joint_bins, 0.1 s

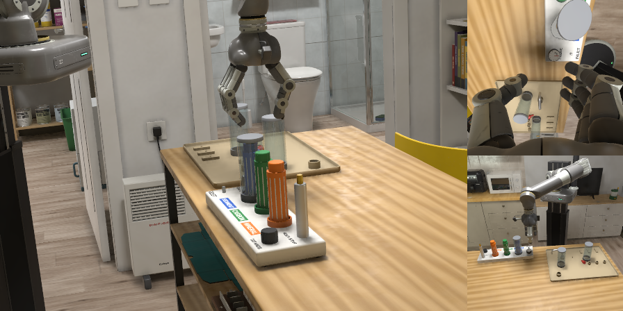R joints -53 70 -74 105 50 83 85, 593 21 198, -1 -1 -100, -91 -42 1, 69, tips 0 -47 176, 30 45 178, 0 45 178, -30 45 178. Torso joints 892. Base. Camera 951 -1618 534, -24 94 -25, 97 23 -7

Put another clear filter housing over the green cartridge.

119 126 130 127 127 126 116 116 128 128 128 128 128 128 128 128 128 128 128 128 127 128 128 128
